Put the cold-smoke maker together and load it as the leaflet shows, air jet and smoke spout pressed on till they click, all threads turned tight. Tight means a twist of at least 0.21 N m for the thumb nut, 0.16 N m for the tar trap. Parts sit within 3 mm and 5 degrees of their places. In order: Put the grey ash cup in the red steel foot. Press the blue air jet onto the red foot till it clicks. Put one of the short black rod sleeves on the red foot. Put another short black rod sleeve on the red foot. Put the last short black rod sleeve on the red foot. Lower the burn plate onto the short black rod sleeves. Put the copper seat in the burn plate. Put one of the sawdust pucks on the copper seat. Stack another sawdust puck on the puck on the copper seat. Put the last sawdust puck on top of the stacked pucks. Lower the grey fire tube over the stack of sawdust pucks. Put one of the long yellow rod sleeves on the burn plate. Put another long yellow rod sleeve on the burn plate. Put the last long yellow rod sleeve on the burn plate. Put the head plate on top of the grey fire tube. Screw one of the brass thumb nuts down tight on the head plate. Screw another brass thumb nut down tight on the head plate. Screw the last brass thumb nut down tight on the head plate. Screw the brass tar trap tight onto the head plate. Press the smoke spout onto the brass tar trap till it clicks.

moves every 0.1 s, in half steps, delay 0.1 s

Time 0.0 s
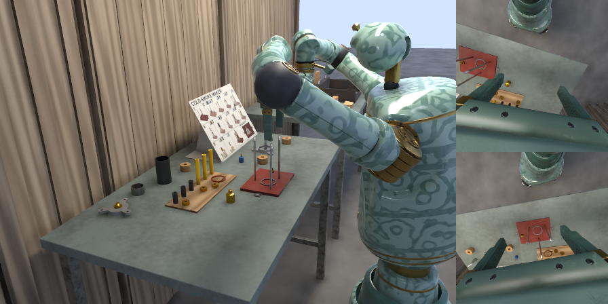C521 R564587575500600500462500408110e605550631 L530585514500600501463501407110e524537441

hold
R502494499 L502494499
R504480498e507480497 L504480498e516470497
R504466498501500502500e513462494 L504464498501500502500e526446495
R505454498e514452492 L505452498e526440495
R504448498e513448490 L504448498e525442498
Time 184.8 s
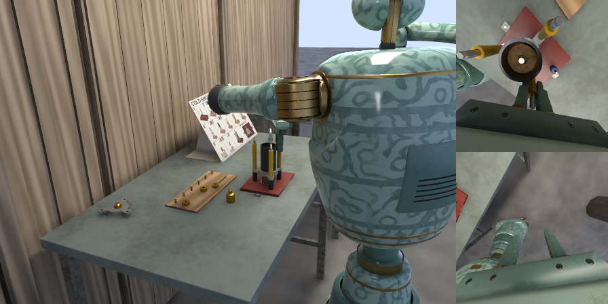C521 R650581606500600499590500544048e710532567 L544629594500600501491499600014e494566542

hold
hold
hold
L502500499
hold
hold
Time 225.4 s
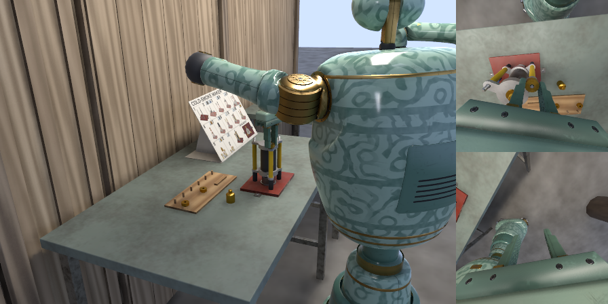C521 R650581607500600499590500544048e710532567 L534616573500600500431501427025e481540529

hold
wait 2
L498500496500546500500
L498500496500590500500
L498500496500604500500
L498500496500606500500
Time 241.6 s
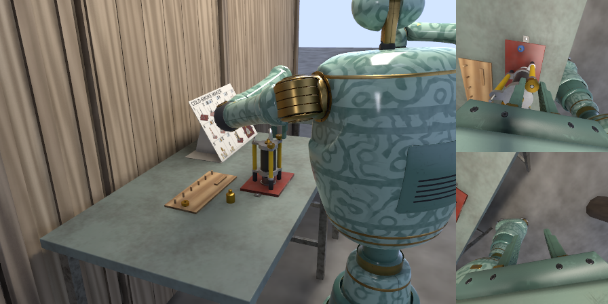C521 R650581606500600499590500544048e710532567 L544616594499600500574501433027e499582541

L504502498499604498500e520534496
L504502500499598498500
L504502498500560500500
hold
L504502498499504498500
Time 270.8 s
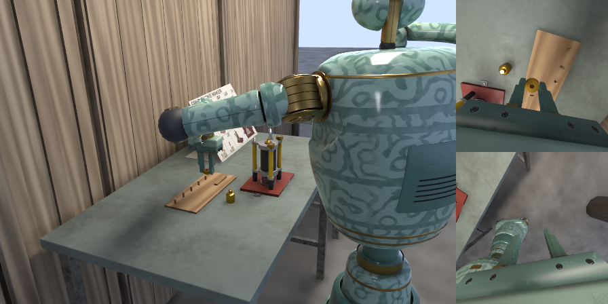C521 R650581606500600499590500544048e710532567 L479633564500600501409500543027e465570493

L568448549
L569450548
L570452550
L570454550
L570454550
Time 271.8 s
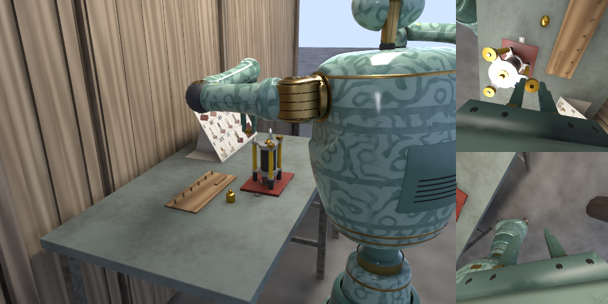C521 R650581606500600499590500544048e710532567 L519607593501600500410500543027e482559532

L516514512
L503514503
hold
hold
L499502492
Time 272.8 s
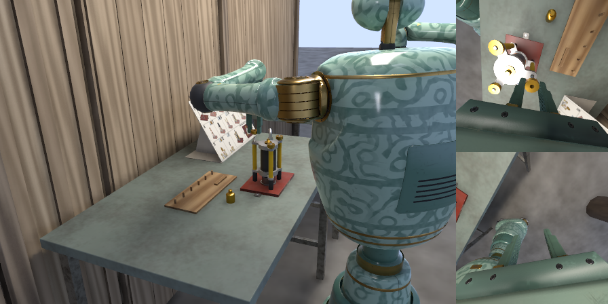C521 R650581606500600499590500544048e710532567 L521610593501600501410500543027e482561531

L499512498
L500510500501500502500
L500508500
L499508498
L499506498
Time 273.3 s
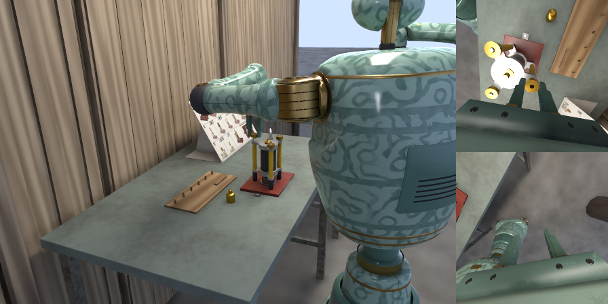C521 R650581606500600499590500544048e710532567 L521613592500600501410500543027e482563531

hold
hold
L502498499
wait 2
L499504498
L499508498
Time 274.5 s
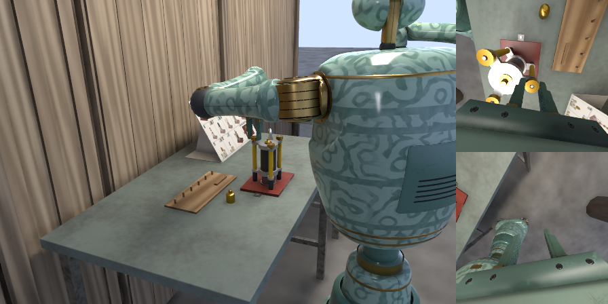C521 R650581606500600499590500544048e710532567 L521616592500600501422499563027e482566531

L502506499500608500500
L502506499500608500500
L502506499500608500500
L502506499500610500500
L502506499498610501500e513532499
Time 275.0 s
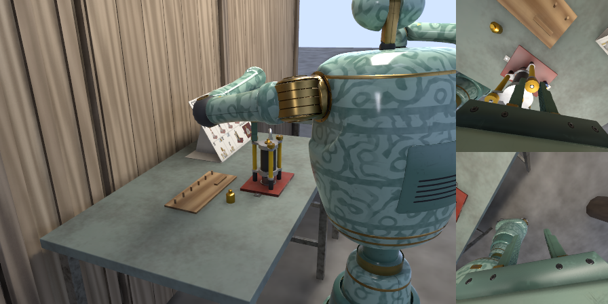C521 R650581606500600499590500544048e710532567 L521616592501600501523499597027e484573531

L502504499498608501500
L502504499500608500500
L502504499500608500500
L502504499500608500500e515532500
L502504499500608500500
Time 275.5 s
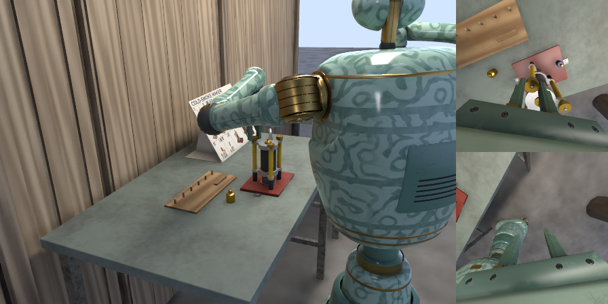C521 R650581606500600499590500544048e710532567 L521616592500600501595500531027e487581531

L502504499500608500500e509518500
L502504499500610500500
L502504499498610501500e504508500
L502504499498608501500e500498500
L502504499500608500500
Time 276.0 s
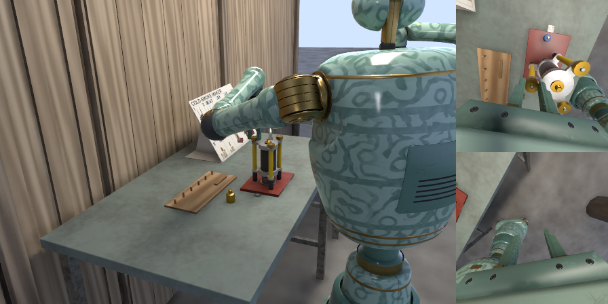C521 R650581606500600499590500544048e710532567 L521616592500600500576500435027e488583531

L502504499500608500500
L502504499500600500500
L502504499500564500500
hold
hold
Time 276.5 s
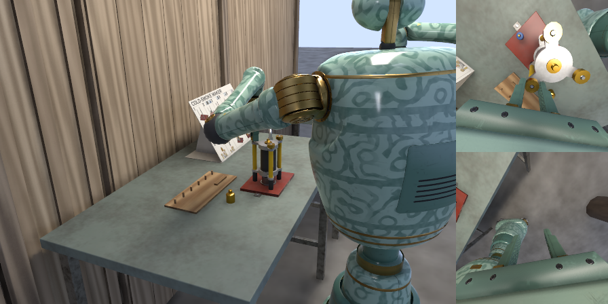C521 R650581606500600499590500544048e710532567 L521616592500600501517501402027e491586531

hold
L502504499500502500510
L502504499500502500509
L500500500500500500500
L500498500
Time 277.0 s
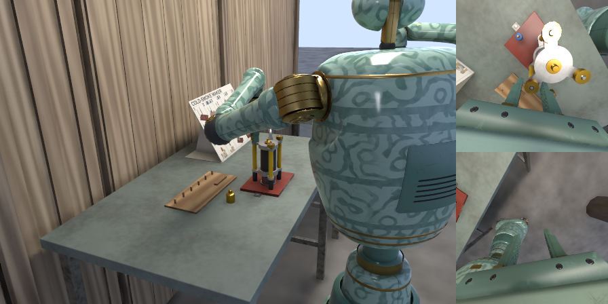C521 R650581606500600499590500544048e710532567 L521617592500600500516500401036e491587531

L500498500500476500500
L500500500500432500500
L499500498500402500500
L499498498500394500500e484476498
L501498497500394500500
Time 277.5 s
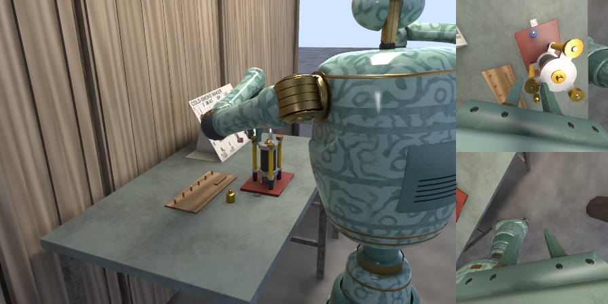C521 R650581606500600499590500544048e710532567 L521616592500600500573500432036e488582531

L501500497500394500500
L500498500502392499500
L500498500502394499500
L499498498500394500500
L499498498500392500500e494480501
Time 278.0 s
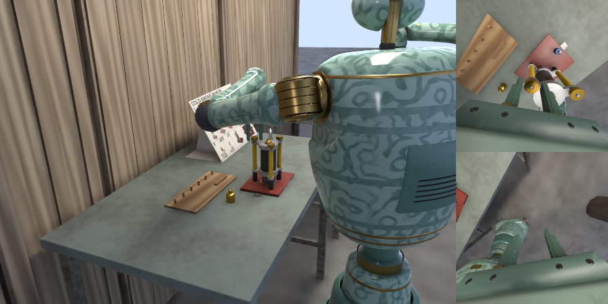C521 R650581606500600499590500544048e710532567 L521616592500600501596499527036e484574531

L499500498500392500500
L499500498500394500500
L500498500500394500500
L502498499500394500500
L502498499500394500500
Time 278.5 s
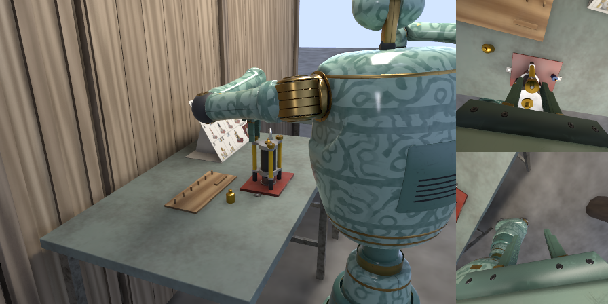C521 R650581606500600499590500544048e710532567 L521616592500600501536499593036e483569531

L499498498500394500500
L499500498500394500500
L499500498500392500500
L500498500500392500500
L500498500500394500500
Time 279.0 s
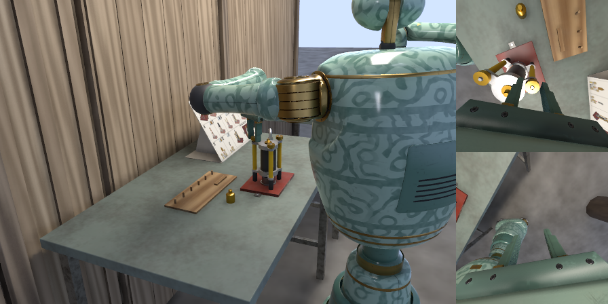C521 R650581606500600499590500544048e710532567 L521616592500600501431499572036e482561531

L502498499500394500500
L499498498502392499500
L499498498502392499500
L499498498500394500500
L502498499500394500500
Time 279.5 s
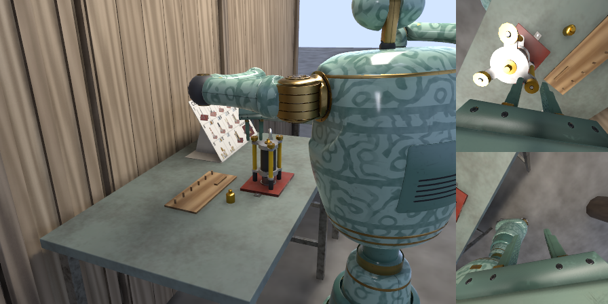C521 R650581606500600499590500544048e710532567 L521616592500600501402500478036e481555532

L502498499500394500500e501486502
L499500498500416500500
L499500498500460500500
hold
hold
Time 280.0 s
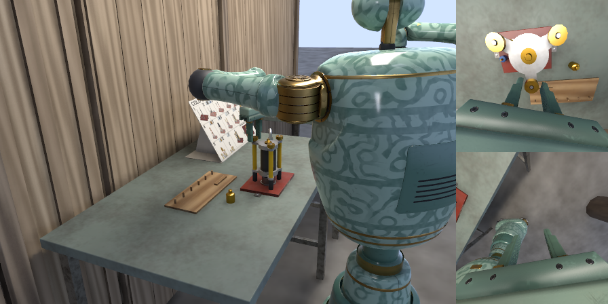C521 R650581606500600499590500544048e710532567 L521616592500600501431500428036e482552532

L500498500500502500464
hold
hold
hold
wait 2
L499500498500544500500
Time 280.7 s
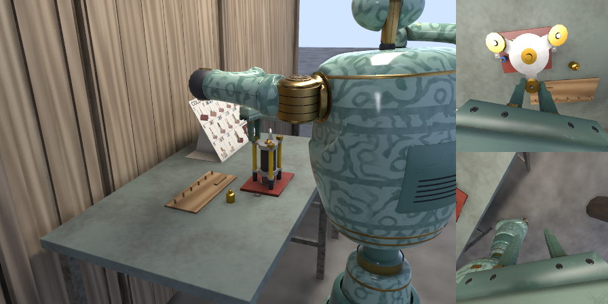C521 R650581606500600499590500544048e710532567 L521616592500600500430500428026e482552532

L499500498500590500500
L500500500500604500500
L500500500500604500500
L500500500500606500500
L502500499500604500500
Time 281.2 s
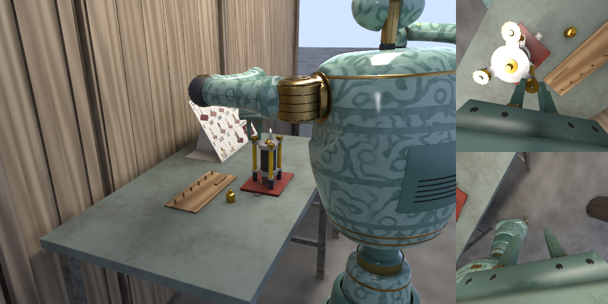C521 R650581606500600499590500544048e710532567 L521616592500600501400500504025e481557531

L502500499500606500500
L502500499499604498500
L502500499500606500500
L502500499500606500500
L502500499498604501500
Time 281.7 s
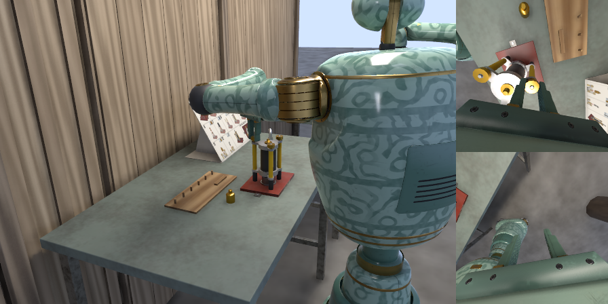C521 R650581606500600499590500544048e710532567 L521616592500600501459499591025e481564531

L502500499498606501500
L502500499500606500500
L502500499500606500500
L502500499500606500500
L502500499500606500500
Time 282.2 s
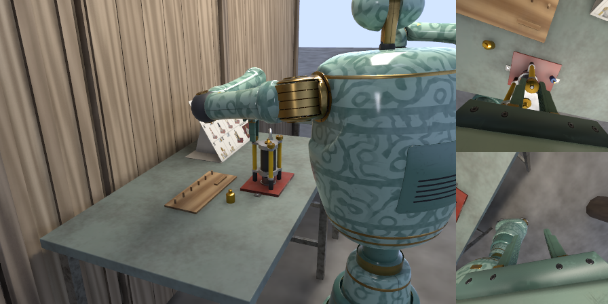C521 R650581606500600499590500544048e710532567 L521616592500600501556499583025e483570531

L502500499500604500500e509526500
L502500499498604501500
L502500499498606501500
L502500499500606500500e512528501
L502500499500604500500
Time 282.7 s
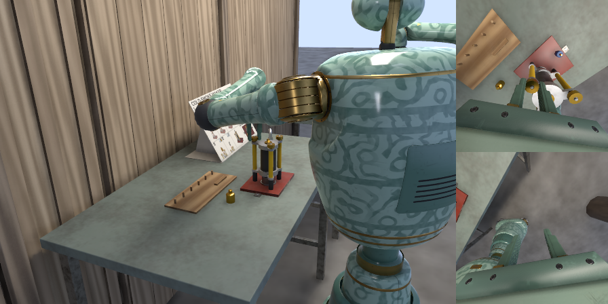C521 R650581606500600499590500544048e710532567 L521616592500600501600500496025e485577531

L502500499500604500500
L502498499500606500500
L502498499500606500500e518528501
L502498499500606500500
L502498499500598500500
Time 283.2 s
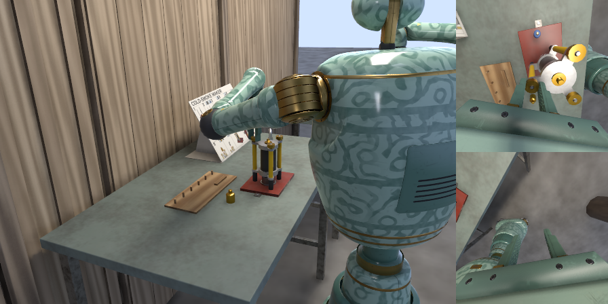C521 R650581606500600499590500544048e710532567 L521617592500600500550500413025e489584531

L502498499500560500500
hold
hold
L500498500500500500500
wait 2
L500498500500500500510
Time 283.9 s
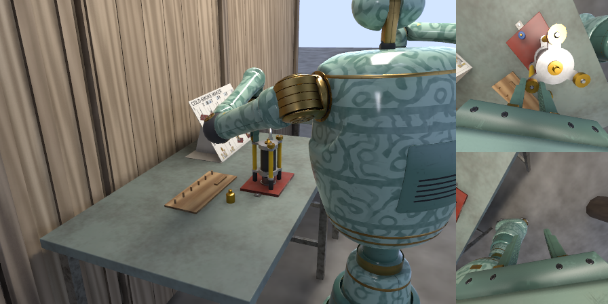C521 R650581606500600499590500544048e710532567 L521617592500600500525500403025e490586531

hold
hold
hold
L501500497500492500500
L501500497500456500500
L500500500500416500500e489482500
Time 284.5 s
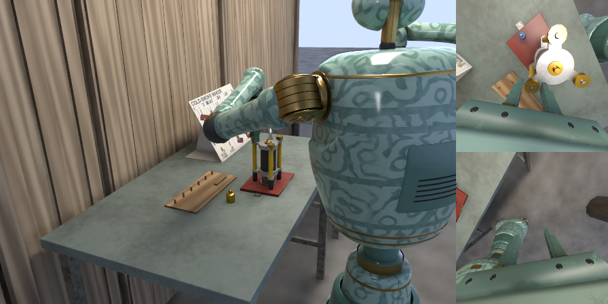C521 R650581606500600499590500544048e710532567 L521617592500600500532500405035e489584531

L500498500500398500500
L499498498500394500500
L499498498500396500500
L499500498500394500500e489480500
L500500500500394500500
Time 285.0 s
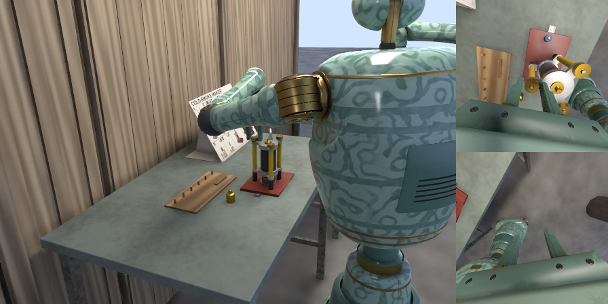C521 R650581606500600499590500544048e710532567 L521617592500600500593500463035e486579531

L500498500500394500500
L499498498500396500500
L501498497500396500500
L501498497500394500500
L500500500500396500500
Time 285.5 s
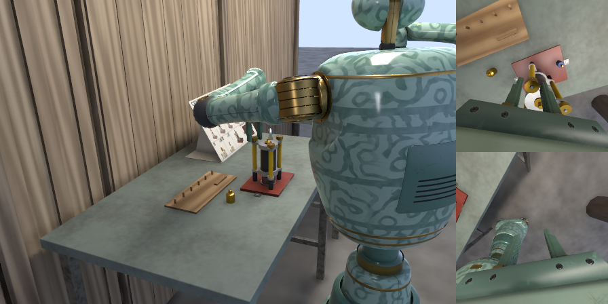C521 R650581606500600499590500544048e710532567 L521617592500600500580499560035e484572531

L500500500500396500500
L499498498500394500500e496484500
L499498498500394500500
L500500500500396500500
L500498500500396500500
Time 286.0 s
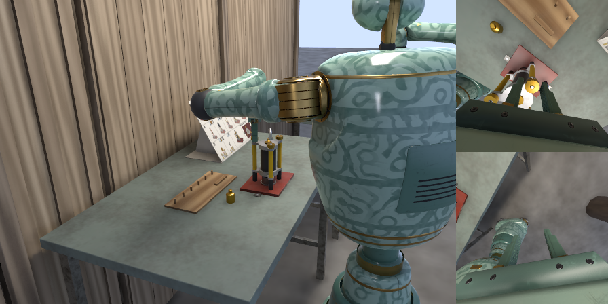C521 R650581606500600499590500544048e710532567 L521617592501600501492499600035e482566531

L499498498500396500500
L501498497500394500500
L501498497500394500500
L500500500500396500500
L500500500500396500500
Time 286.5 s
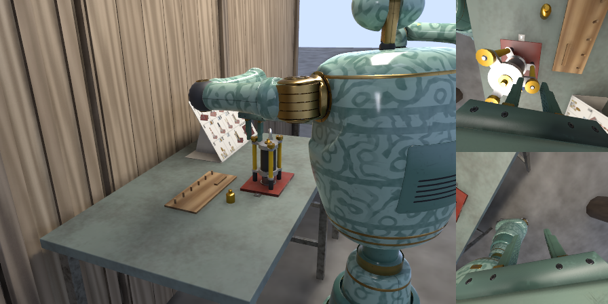C521 R650581606500600499590500544048e710532567 L521617592500600501407500537035e481559531

L500498500500394500500
L499498498500396500500
L499498498500394500500
L501498497500402500500
L500500500500440500500
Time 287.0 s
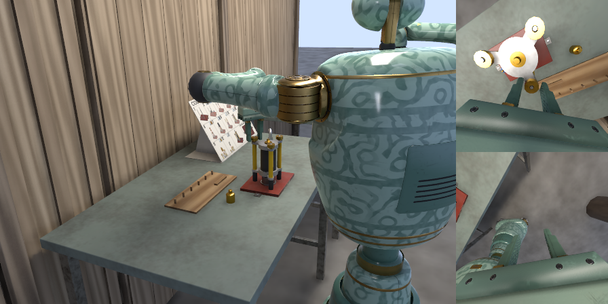C521 R650581606500600499590500544048e710532567 L521617592500600501414500449035e481553532

L500500500
L499498498500498500500
L499498498500500500465
hold
hold
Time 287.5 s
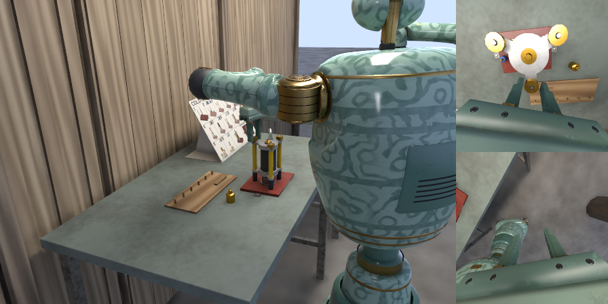C521 R650581606500600499590500544048e710532567 L521617592500600500431500428026e482552532

hold
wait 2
L499500498500546500500
L500500500500590500500
L500500500500604500500
L500500500500604500500
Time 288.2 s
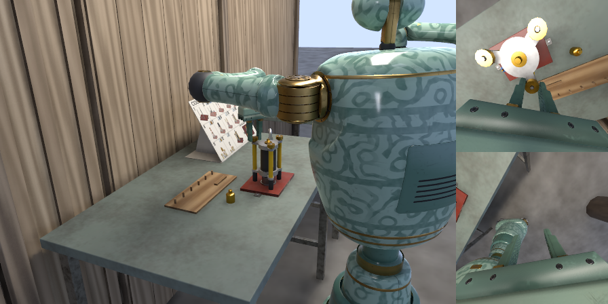C521 R650581606500600499590500544048e710532567 L521617592500600501404500474026e481555532

L500500500500606500500
L500500500500604500500
L502500499500606500500
L502500499500606500500
L502500499499604498500
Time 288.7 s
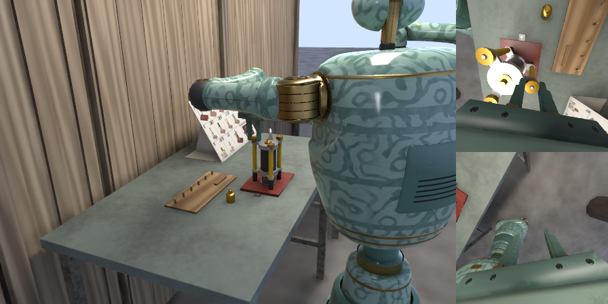C521 R650581606500600499590500544048e710532567 L521617592500600501427499568026e481561531

L502500499499606498500
L502500499500606500500
L502500499500606500500e506528499
L502498499500606500500
L502498499500604500500
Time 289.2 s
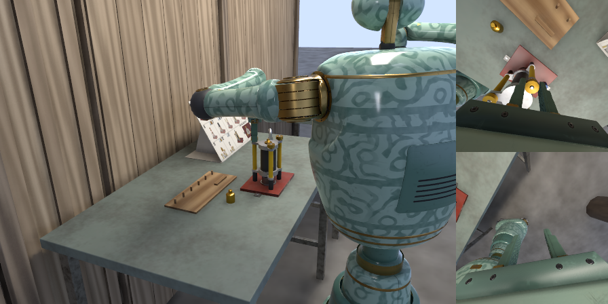C521 R650581606500600499590500544048e710532567 L521617592500600501520499598026e482568531

L504498498500604500500
L504498498500604500500
L504498498500606500500
L502498499500606500500
L501498497498606501500e512528501
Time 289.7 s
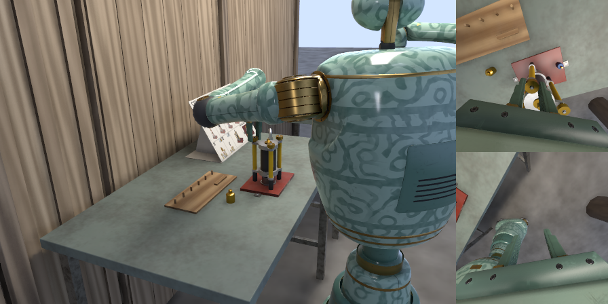C521 R650581606500600499590500544048e710532567 L521617592500600501589499545026e484572530

L501498497498604501500
L502498499500606500500
L502498499500606500500
L502498499500606500500
L502498499500606500500
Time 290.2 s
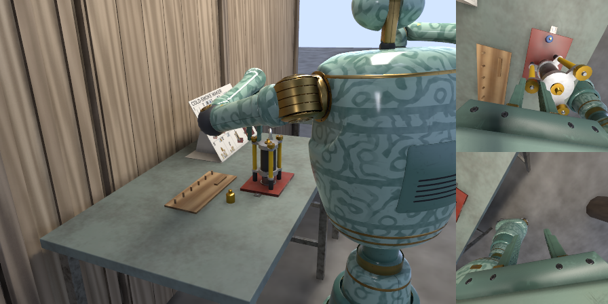C521 R650581606500600499590500544048e710532567 L521617592500600500585500448026e487579531

L502498499500604500500e515530500
L502498499499598498500
L502498499499560498500
L500498500500520500500
hold
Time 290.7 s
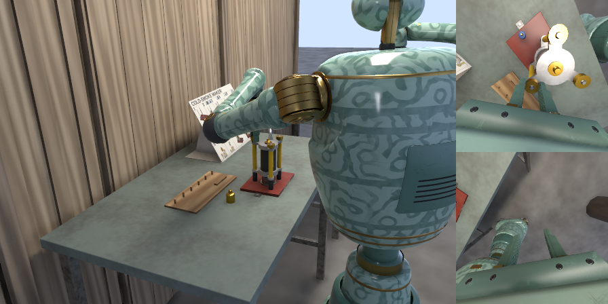C521 R650581606500600499590500544048e710532567 L521617592500600500525500403026e490586531

hold
L500498500500500500510
hold
hold
hold
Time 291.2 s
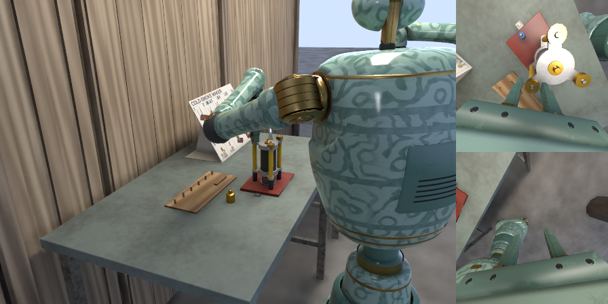C521 R650581606500600499590500544048e710532567 L521617592500600500525500403036e490586531

L501500497500492500500
L501500497500454500500
L499498498500414500500
L499498498502396499500e487478499
L500500500502392499500
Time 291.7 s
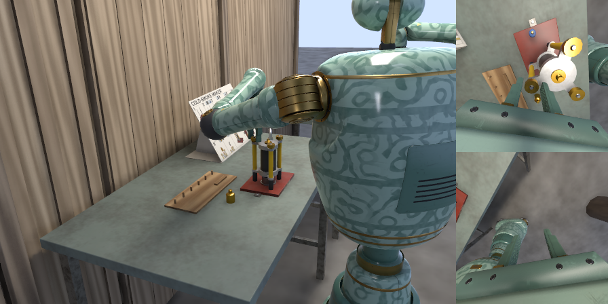C521 R650581606500600499590500544048e710532567 L521617592500600500564500423036e488583531

L500500500500392500500
L499498498500394500500
L499498498500392500500
L499498498500394500500
L502500499500392500500e494482501
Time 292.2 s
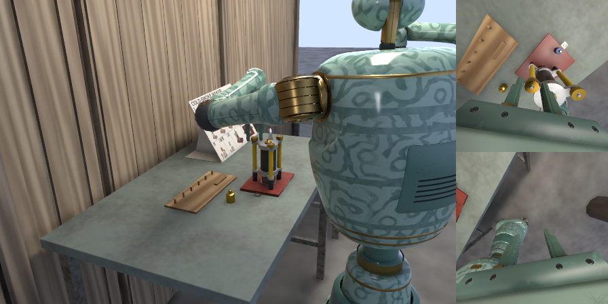C521 R650581606500600499590500544048e710532567 L521617592500600500597500525036e484574531

L502500499500392500500
L499498498500392500500
L499498498500394500500
L500498500500394500500
L500498500500394500500
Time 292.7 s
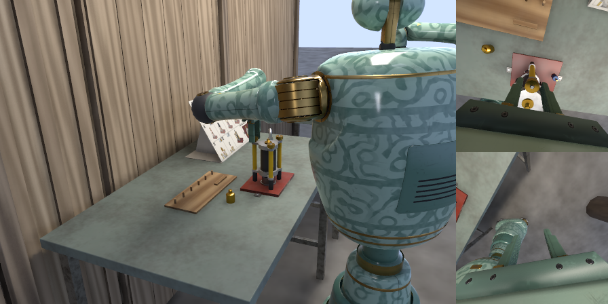C521 R650581606500600499590500544048e710532567 L521617592500600500528499596036e482568531

L499500498500394500500
L499500498500392500500
L499498498500394500500
L500498500500394500500
L502498499500394500500
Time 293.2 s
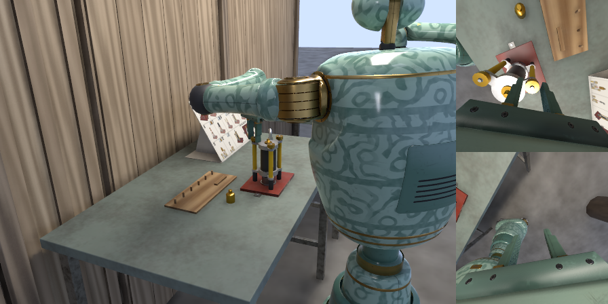C521 R650581606500600499590500544048e710532567 L521617592500600501440500580036e481563531

L501498497500394500500
L499498498500392500500e501488502
L500500500500392500500
L500500500500394500500
L499498498500394500500
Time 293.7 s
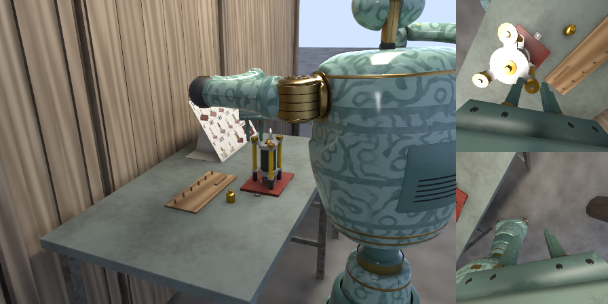C521 R650581606500600499590500544048e710532567 L521617592500600501402500480036e481556532

L499498498500394500500
L499498498500402500500
L500498500500438500500
hold
hold
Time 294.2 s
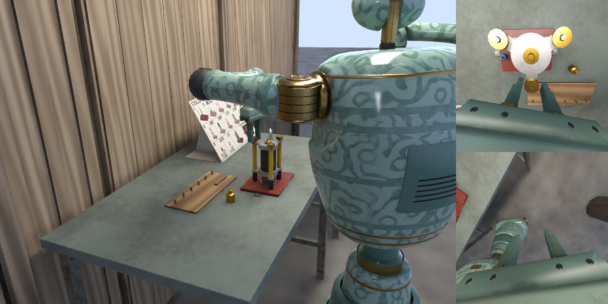C521 R650581606500600499590500544048e710532567 L521617592500600500437500422036e482552532

L501500497500500500464
hold
hold
hold
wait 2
L499498498500546500500
